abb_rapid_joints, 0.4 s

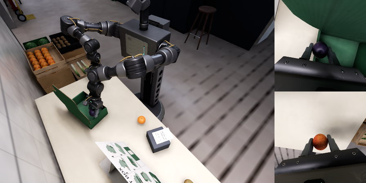R joints 110 24 -110 130 -70 9 0, 403 -168 113, -2 -1 -100, 24 -97 1, 45. L joints 109 4 -121 81 -60 1 -9, 653 76 116, 36 2 -93, 4 -100 0, 46. Torso joints 695. Base. Camera 849 628 921, -50 -43 -75, -66 75 1
T_ROB_R: MoveAbsJ [110.4,23.8,-109.8,129.8,-70.1,8.6,-0.1], vmax, fine, tool0;
T_ROB_R: g_MoveTo 45.3;
T_ROB_L: MoveAbsJ [108.5,4.0,-120.6,81.2,-60.1,1.5,-9.3], vmax, fine, tool0;
T_ROB_L: g_MoveTo 46.4;
Set_torso [694.6];
Set_base [0.0,0.0,0.0];

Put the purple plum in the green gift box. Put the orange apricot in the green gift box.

T_ROB_R: MoveAbsJ [112.3,28.0,-115.9,116.9,-66.9,2.3,-12.3], vmax, fine, tool0;
T_ROB_R: g_MoveTo 43.3;
T_ROB_L: MoveAbsJ [99.7,-7.7,-123.5,65.0,-57.0,1.3,-10.8], vmax, fine, tool0;
T_ROB_L: g_MoveTo 44.0;
